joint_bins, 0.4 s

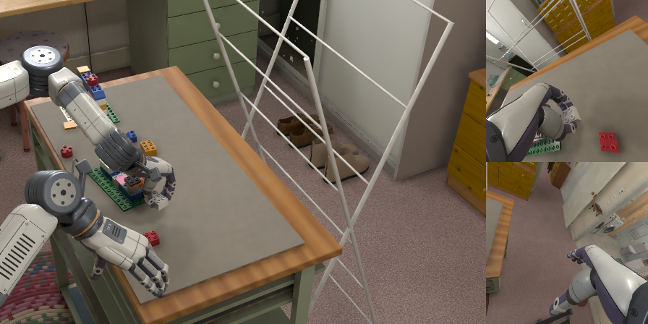R joints 94 30 -69 94 -118 95 -123, 616 -107 295, 0 0 -100, 100 0 0, 96, tips 15 -12 123, 21 106 124, 4 106 125, -13 107 122, -28 104 102. L joints 89 56 -98 104 51 -91 105, 578 349 87, 1 0 -100, -58 -81 0, 28, tips 15 -24 124, 24 -67 126, 7 -68 125, -10 -41 61, -21 -40 55. Torso joints 695. Base. Camera 855 -947 1214, -5 79 -61, 100 9 4

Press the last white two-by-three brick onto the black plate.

128 128 128 128 128 128 128 255 128 128 128 128 128 128 128 128 128 128 128 128 128 128 128 136 189 135 169 128 145 82 36 129 128 128 128 128 128 128 128 128 128 127 127 128 128 128 128 128 128 128
